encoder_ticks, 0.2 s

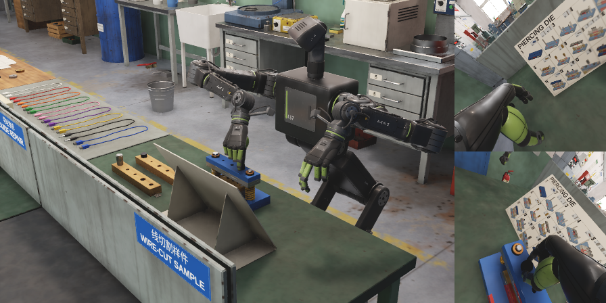R joints 107 20 -98 110 72 -62 63, 438 54 146, 0 0 -100, 81 58 0, 11, tips 15 29 124, 15 64 126, 7 45 63, -10 41 57, -21 41 52. L joints 97 84 -74 114 81 -79 30, 439 395 210, 0 0 -100, -100 -1 0, 68, tips 15 -5 124, 24 -88 126, 6 -89 125, -10 -40 66, -21 -39 59. Torso joints 369. Base. Camera 1504 1344 939, -56 -72 -41, -78 63 -3
3270,2280,929,3305,2869,1344,2761,11,15,29,124,15,64,126,7,45,63,-10,41,57,-21,41,52,3152,3005,1208,3339,2974,1149,2393,68,15,-5,124,24,-88,126,6,-89,125,-10,-40,66,-21,-39,59,369,0,0,2048

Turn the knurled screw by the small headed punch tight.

3294,2196,920,3297,2831,1167,3075,0,17,40,121,17,53,123,7,45,63,-10,41,57,-21,41,51,3152,3005,1207,3339,2974,1149,2392,68,15,-5,124,24,-89,125,6,-89,125,-10,-40,66,-21,-39,59,369,0,0,2048
